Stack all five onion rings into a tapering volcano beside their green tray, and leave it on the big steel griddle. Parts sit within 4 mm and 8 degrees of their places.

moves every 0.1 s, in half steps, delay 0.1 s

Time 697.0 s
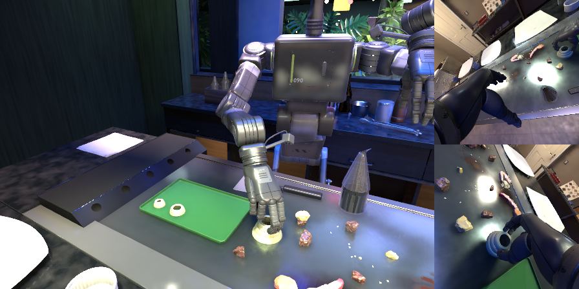C524 R530605386500600500526500403046t515516624i524578625m506577625r490541559l478541554e513565486 L614545407500600500528500596096t515512623i521394624m504394625r487393622l472396602e687534451

Rr500500502l501498503
Rt500497500r500500503l500499504
R498498504r500501503l500500502
Ri500501500r500500502l500500502
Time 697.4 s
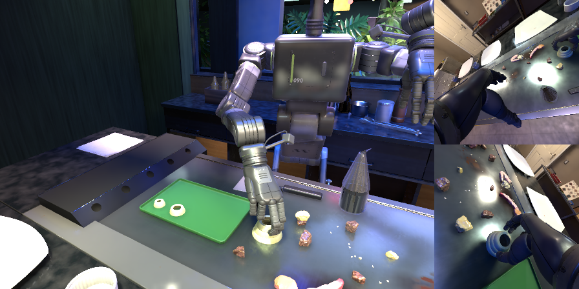C524 R530606386500600500526500403055t515512624i524582625m506582625r490541562l478540557e513565486 L613545407500600500528500596096t515512623i521394624m504394625r487393622l472396602e687534451

Rr500500502
hold
Rr500500502l501500501
hold
R497488502r500499501
R497474502r500499501l500499501
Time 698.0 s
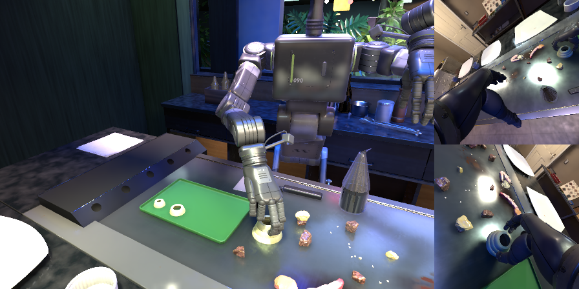C524 R530606386500600500526500403056t515511624i524583625m506583625r490541565l479540559e513565486 L613545407500600500528500596096t515512623i521394624m504394625r487393622l472396602e687534451

R486462508
R469456515
R445460523t500502500i500499500m500499500
R424470531t501506500i500497500m500497500r500500498l501501498
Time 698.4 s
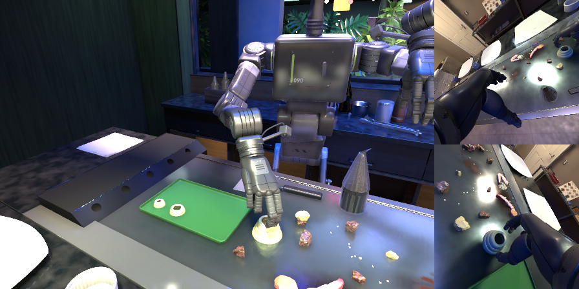C524 R525598388500600500526500403056t515511624i524583625m506583625r490540566l478539560e508563488 L614545407500600500528500596096t515512623i521394624m504394625r487393622l472396602e687534451

R409484539t500501500i500499500m500499500r500501500l501500500
R408492540t500505500i500497500m500497500r500500499l500500499
R407498538t500499500i500499500m500499500r500500501l500500501
R408502537
